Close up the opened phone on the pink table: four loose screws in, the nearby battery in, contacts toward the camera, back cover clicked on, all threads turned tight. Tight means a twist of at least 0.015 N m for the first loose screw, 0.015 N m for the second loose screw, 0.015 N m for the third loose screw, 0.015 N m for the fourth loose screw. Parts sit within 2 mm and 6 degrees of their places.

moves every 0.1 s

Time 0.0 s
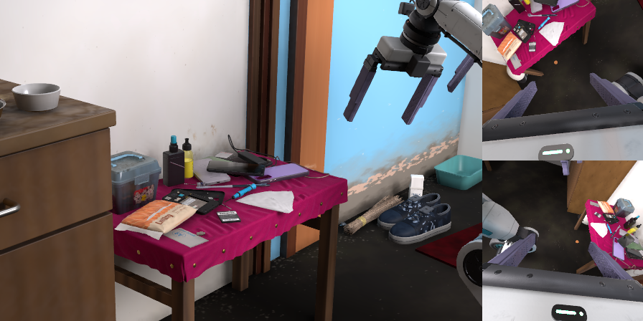C518 R634609703440560448428488569128e747586728 L564604633473591531591514539128e617566550

R500500500500500500482 L500500500500500500472
R499504505502502502500 L498500506501503502500
R496511513506506504500 L495499517501507506500
R494516519510508506500 L492499526502511510500
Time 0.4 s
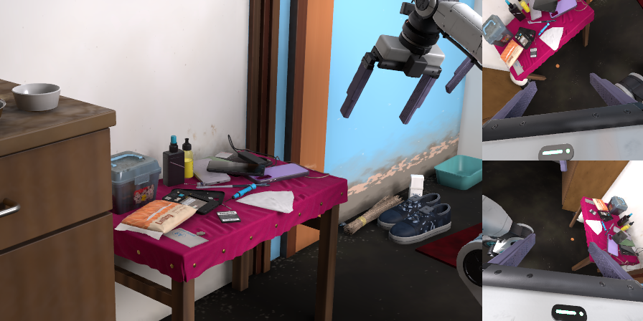C518 R633613706434560455433481572120e749586727 L562604638469589534593519532124e615566550

R493519523512510507500 L490499530503513512500
R494516522512510509500 L490498532503514512500
R495510517511508512500 L490498533503515512500
R497503510510505514500 L493499532503515511500
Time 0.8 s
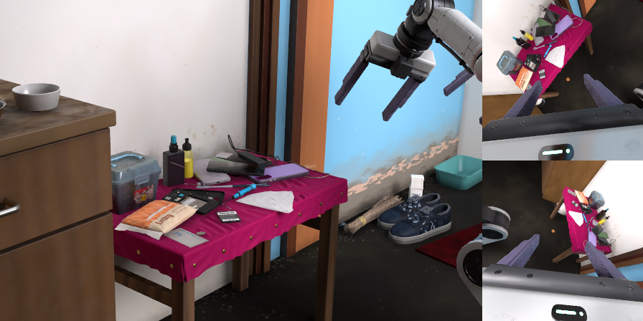C518 R630618715421555474447459574110e756584718 L558604652463581545593535513100e609566553

R498496503509502515500 L497501529504515510500
R500489496506500516500 L504504522504517508500
R502481491503499518500 L514508515503518505500
R503476491500499518500e516480519 L519511511503518502500
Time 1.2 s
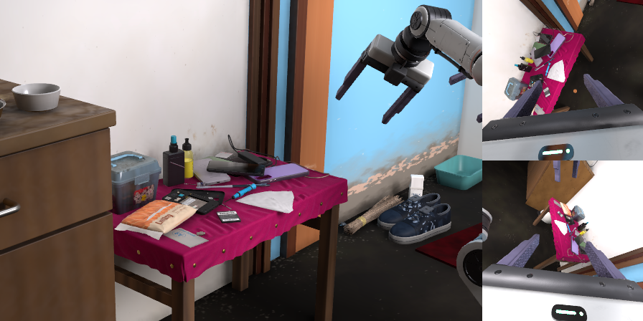C518 R630612712409535477460441570110e764577718 L562606661468575557589544491100e607565552

R503476494497500516500e511487507 L519511509503517502500
R502475498496502514500e507497483 L519510506503516501500
R501472504494504514500e504505460 L525510500503517498500
R500470512492507514500e499508451 L530509494505517495500
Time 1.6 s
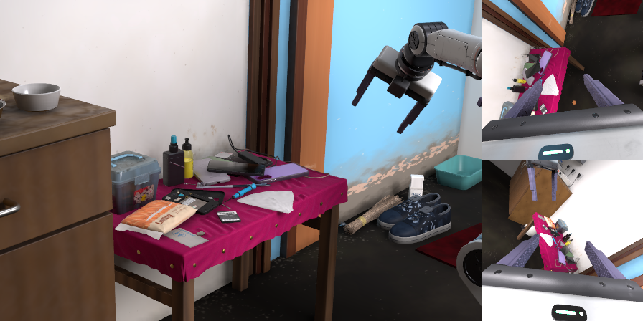C518 R631601713403513480476440576110e768574712 L572611662485573567585545471100e607557547

R498475523491510512500e494508459 L532508490506516494500
R495482531491513508500e492508472 L531505490508514493500e503474488
R494490535490515503500e492508483 L525497494511510492500e518495491
R494497537490515500500e493506493 L519488499515505492500e532514494
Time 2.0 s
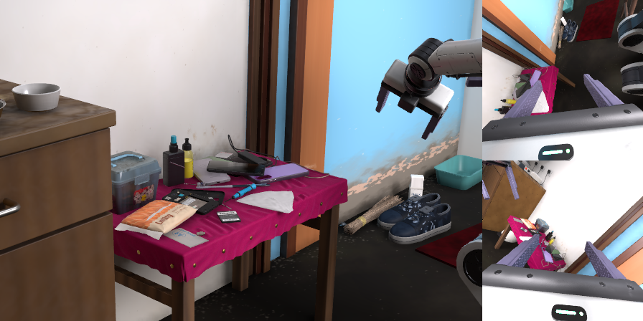C518 R630594727400502499498450587110e766577699 L583611659505562578583541463100e610547542

R494502539491515498500e495505504 L516484503517502492500e537522498
R494507538490515496500e498502518 L509482506517500493500
R495512533490514494500e502497538 L499480511517496496500
R496516529490513492500e503491557 L492480514517493497500
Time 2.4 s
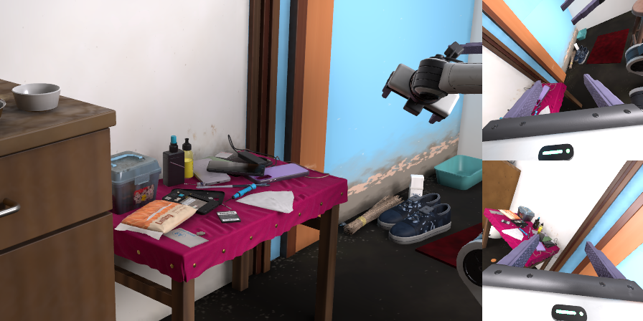C518 R627598742402510519514463592110e764578708 L585603662506540592588541476100e625557543

R497519527489512491500e498486567 L490480514517492497500
R498523524489511489500 L488480514517491498500
R499523521489510489500 L484483514515489499500
R500523514489507488500 L481487513513487499500
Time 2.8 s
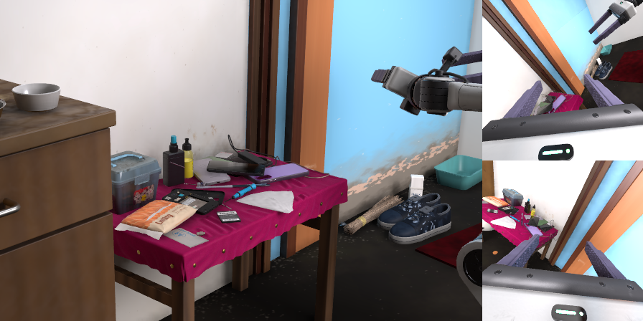C518 R626608752410529531524477594110e761573734 L579595668492517598591542500100e637570550

R499522503487504488500 L478490512512486499500
R499521495486503488500 L475492512511485499500
R499521492486502487500 L475493511511484499500
R499521492487501488500 L475494511510484498500
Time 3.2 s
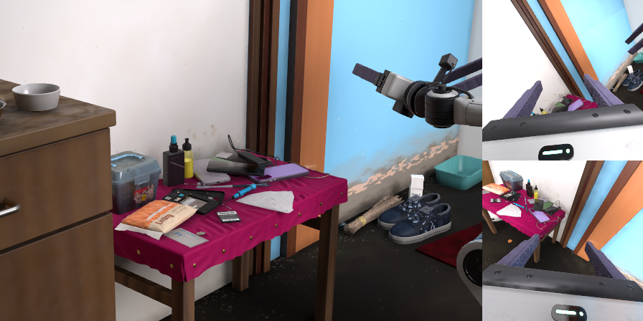C518 R626617750418551526526492596110e754570747 L569592673470500595588538528100e647580562

R500518493488501489500 L476496512509484497500
R500514495490501492500 L479502513506484496500
R500507497495500496500 L483512515502484494500
L486520516499484492500
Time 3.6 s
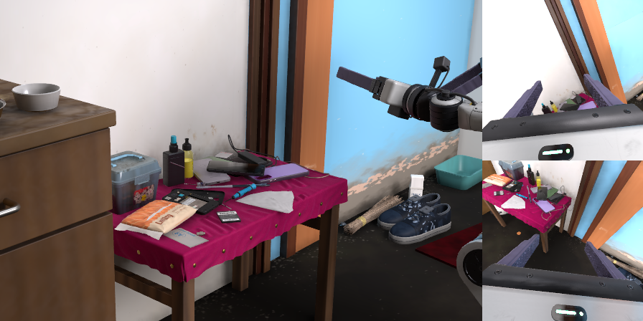C518 R626622749424561521526500596110e749569752 L560594680447497585581529551100e653588575

L488522517498483491500
L489522517498483490500
L489523517498484490500
L496523518497487490500e473508506
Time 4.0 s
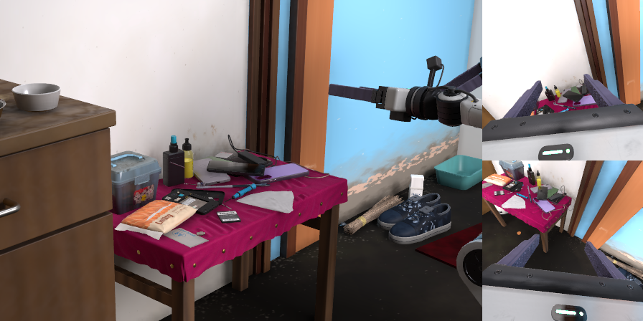C518 R626622748424561521526500597110e749569752 L555604688428508569569519569100e648591580

L514522525494493488500e471506504
L530522531491500486500e470505504
L537522533490503485500e476506511
L540521534491504485500
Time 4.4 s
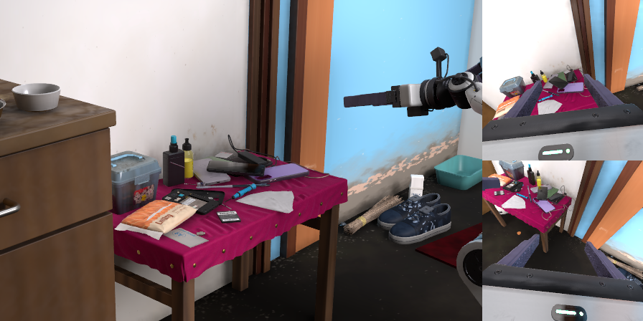C518 R626622748424561521526500597110e749569752 L568613701431531566572514568100e638594584

L541520535491504484500e484509526
L541520535491504484500e476508530
L541519534491504485500e474506534
L539518532491504485500e476504536
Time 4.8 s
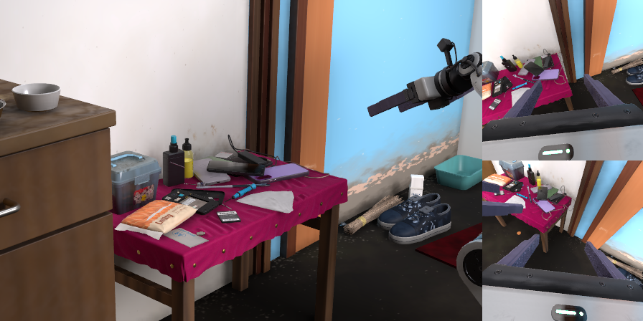C518 R626622748424561521526500597110e749569752 L586622717445554564577505563100e630598598

L536516529492504486500e478502536
L527512522494503490500e481500529
L514506511497502495500e489499515
L504502503
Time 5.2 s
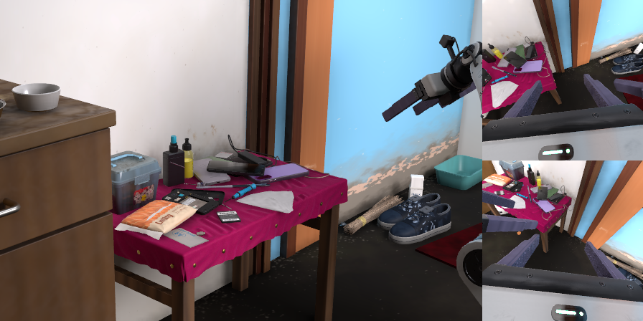C518 R626622748424561521526500597110e749569752 L596626724454564561580501560100e623598610

hold
hold
hold
hold
B500500505
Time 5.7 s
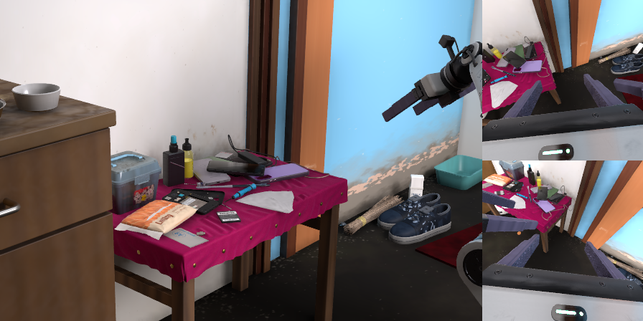C518 R626622748424561521526500597110e749569752 L596626724454564561580500560100e623598609

B500500514
B500500526
R499500500 B500500537
L499500499 B500500547
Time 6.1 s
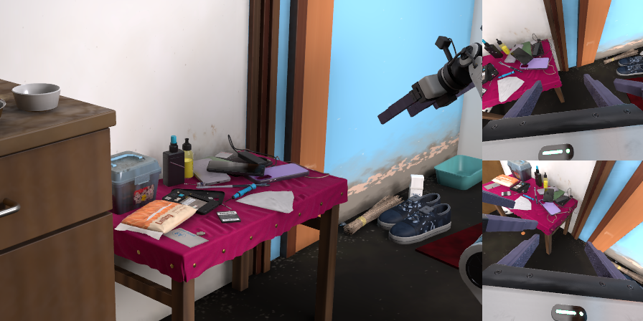C518 R618622744422561515519500598110e741569757 L590626718450564558576500566100e626598605

R499500499 B500500556
B500500564
B500500569
B500500573
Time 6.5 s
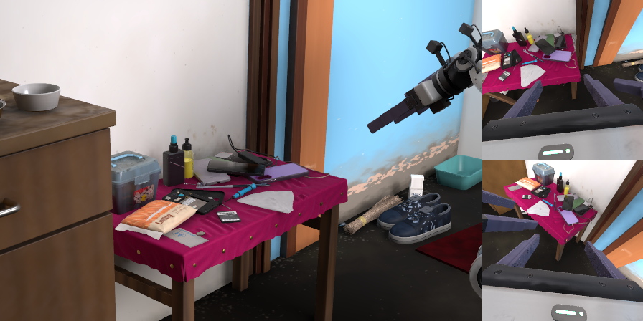C518 R601622730421561500500500600110e720570766 L579626698440564547562500579100e635598595

L500500500500499500500 B500500576
B500500577
B500500576
B500500572
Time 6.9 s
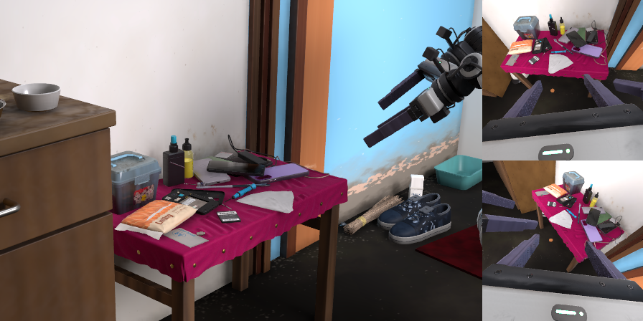C518 R585622708423561482477500597110e691570771 L570626673430564531541500591100e649598585

B500500567
B500500561
B500500553
B500500544
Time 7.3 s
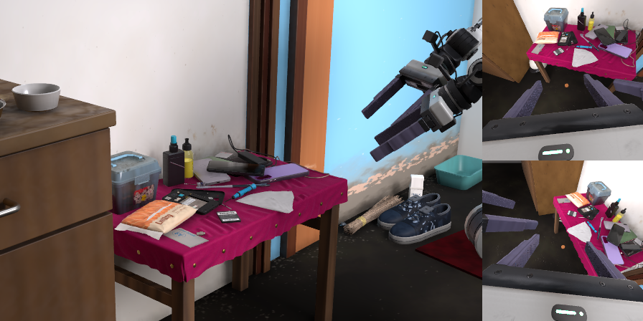C518 R575622689428561468459500591110e668570770 L568626651425564518523500597100e662598580

B500500534
B500500522
R500500501 L500500501 B500500510
L500500501500501500500 B504500502
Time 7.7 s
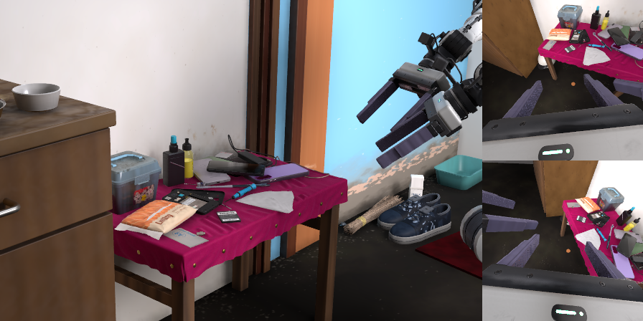C518 R573622681431561462452500588110e659569769 L568626643424564512516500599100e667598579

R501500501 B512500500
B522500500
B533500500
B543500500
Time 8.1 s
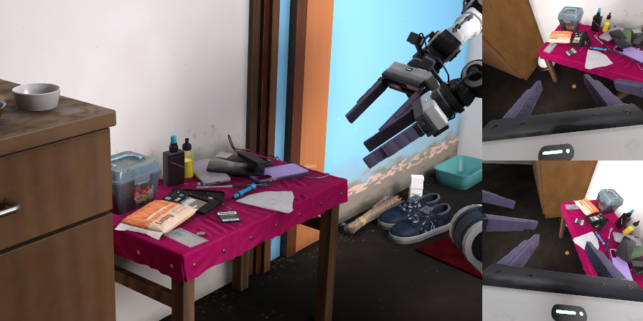C518 R564621680431561462452500588110e651569769 L559626642424564513517500599100e658598578

B551500501
B557500501
B561500500
B564500500
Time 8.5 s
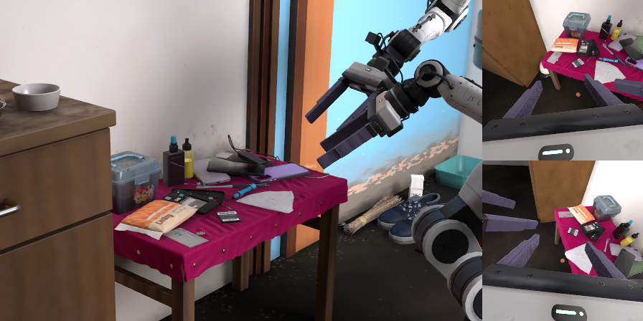C518 R540622679431561462452500588110e626569767 L535626640424564513517500599100e634598576

B566500501
B565500501
B563500500
B559500500
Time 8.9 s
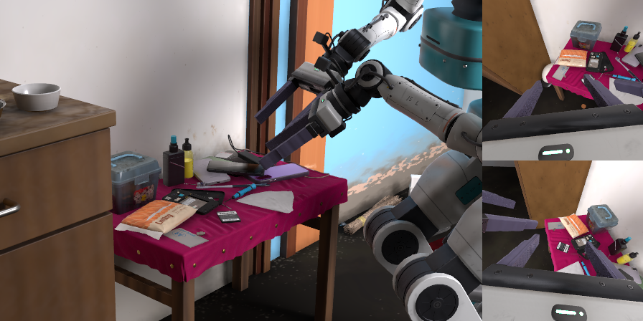C518 R511622676431561462452500588110e597569765 L506626638424564513516500599100e605598574

B553500500
B546500500
B538500500
B528500501
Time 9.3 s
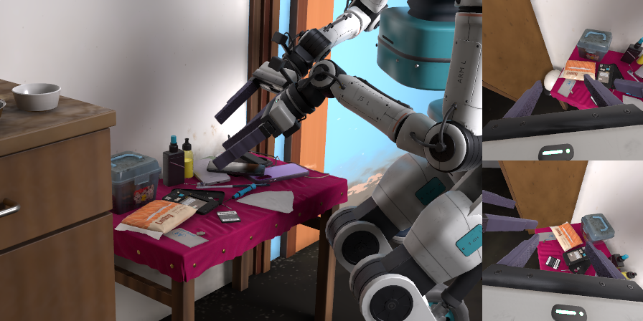C518 R490622675431562462452500588110e576569763 L485626636424564513516500599100e584598572

B518500501
B508500499
B502500492
B501500478
